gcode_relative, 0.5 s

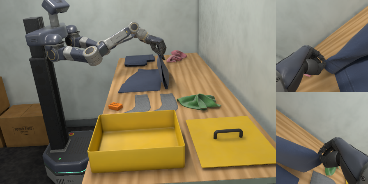R 750 -224 245, 24 0 -97, 97 0 24, 0, tips 15 47 121, 23 58 126, 3 55 125, -12 50 122, -28 52 109. L 754 203 140, 24 0 -97, -97 0 -24, 0, tips 20 -49 121, 22 -60 126, 4 -46 121, -12 -49 122, -28 -51 109. Base. Camera 662 -1822 639, -4 93 -38, 100 2 -8

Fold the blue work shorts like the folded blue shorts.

T1 G91 G1 X-41.8 Y0.6 Z-7.3 A-0.1 B-0.9 C0.0 S0.0
T2 G91 G1 X-21.5 Y-0.4 Z-3.9 A0.0 B-0.8 C0.0 S0.0
